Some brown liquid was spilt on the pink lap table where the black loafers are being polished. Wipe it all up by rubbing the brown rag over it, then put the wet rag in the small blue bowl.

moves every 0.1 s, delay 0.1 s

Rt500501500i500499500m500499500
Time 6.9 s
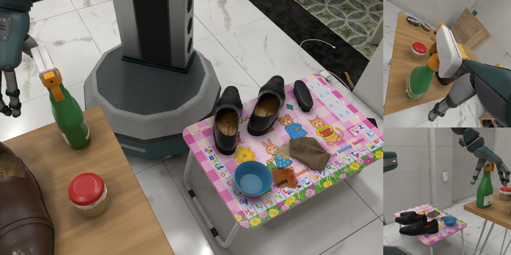C553 R428613359501600500474500403096t515488623i521606624m504606625e444488436

R499492501498501500500t500512501i500488501m500488500
R499481502494503500500t500511501i500486501
R499467504490504500500t500514501i500487501m500488500
R500457505487505500500t500511500i500490500m500488500
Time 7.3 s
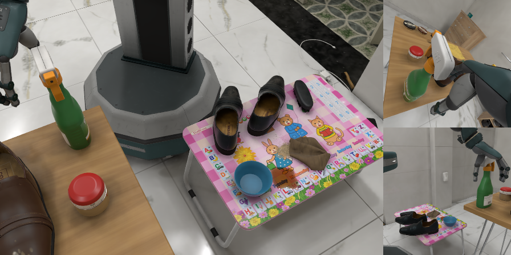C553 R428607359501600494471494404081t515498624i521593625m504596625e445486439

R506451506485505499500t500506500i500498500m500498500
R514451507486503498500t501516500i500491500m500495500
R525457508488500497500t500505500i500498500m500498500
R536465508491497496500t500514499i500491499m500493499
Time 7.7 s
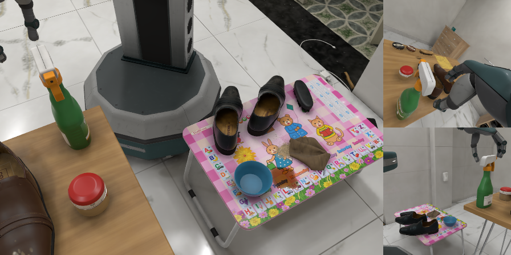C553 R432586361503596473466475409059t516512625i521584626m504588625e449478457

R545477509494495494500t499495500i500502500m500498500
R551490509497493494500i500503500
R553501509499492494500
R554509508501491494500
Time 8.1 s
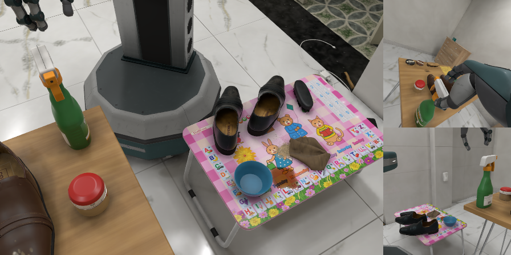C553 R451578365513593466471470409059t515511625i521584626m504585625e454475470

R553516508502491494500
R552521508502491494500
R551523508502491494500
R551526508503491494500
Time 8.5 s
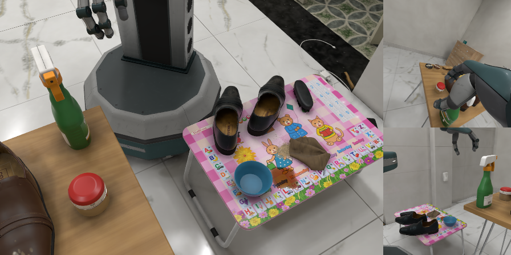C553 R473585369524592470481474405061t515509625i521585626m504585625e457475468

R550528509504492495500
R548530509504492495500
R547531509503492495500
R547532509503493495500
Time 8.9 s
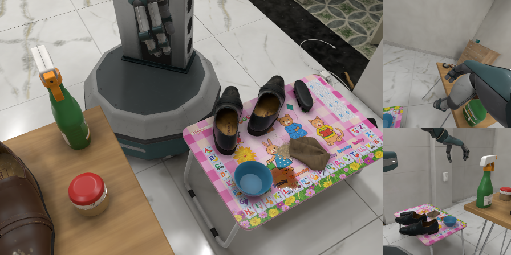C553 R493597374534592478490480402061t515509625i521585626m504585625e462478457

R546533509504493495500
R545534510504494495500
R544535510504494495500
R544535510503495495500
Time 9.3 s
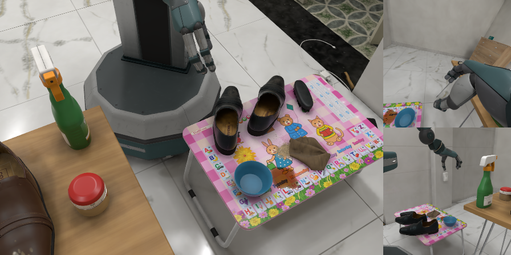C553 R512611378542590487499486401061t515509625i521585626m504585625e472485443

R543536511503495494500
R542536512503495495500
R541536512504496495500
R541536512504496494500
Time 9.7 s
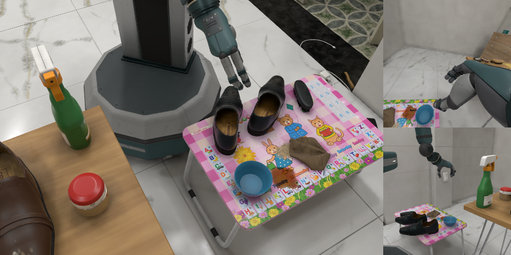C553 R530626383549587494505491401061t515509625i521585626m504585625e487497432

R541536512503497494500
R540535512503497494500
R540535512503497493500
R540535513503498493500
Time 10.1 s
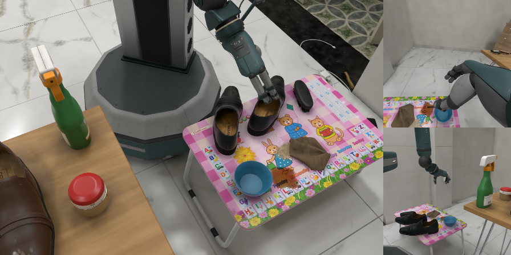C553 R548641389557582502509495401061t515509625i521585626m504585625e501512427

R538534513503498493500
R535532512503498493500
R529526510502499493500
R522519508502499495500
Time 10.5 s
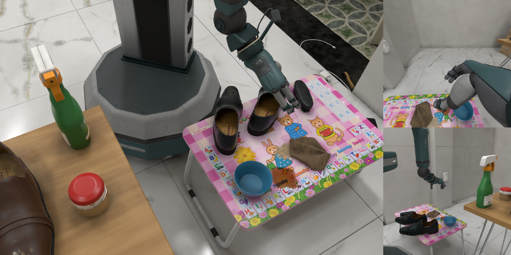C553 R564655394565576507512499401061t515509625i521585626m504585625e514529427

R513511505501500497500
hold
hold
R499500500500500500500
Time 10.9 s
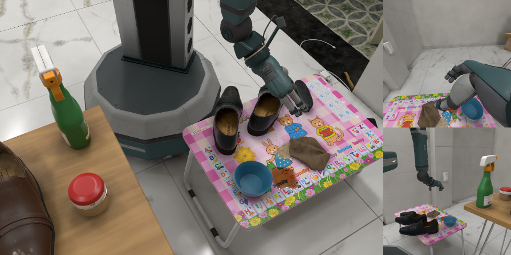C553 R569659396568573509513500401061t515509625i521585626m504585625e518536428

hold
hold
R500505500e500505500
R500514500e500514500
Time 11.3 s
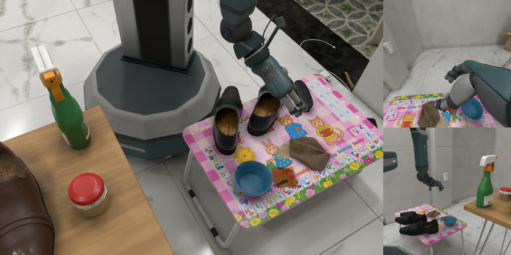C553 R569659396568573508512500401061t515509625i521585626m504585625e518536428

R500521500e500521500
R500524500e501525500
R500524500e501525499
R500521500e500521500
